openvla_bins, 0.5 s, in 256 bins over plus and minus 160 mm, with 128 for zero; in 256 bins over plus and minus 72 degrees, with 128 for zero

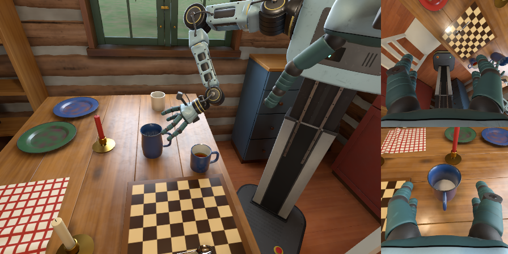R -94 -9 809, -84 48 23, -11 -58 80, 112, tips 19 -66 131, 19 66 131, -19 66 131, -19 -66 131. L 171 -21 246, -6 81 58, -81 -38 45, 112, tips 19 66 131, 19 -66 131, -19 -66 131, -19 66 131. Camera 1376, 6 -81 -58

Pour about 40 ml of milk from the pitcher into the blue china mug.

116 137 133 128 128 128 240 128 132 128 128 124 128 128 124 128 128 132 128 128 128 128 128 128 128 255 128 128 128 128 128 128 128 128 128 128 128 128
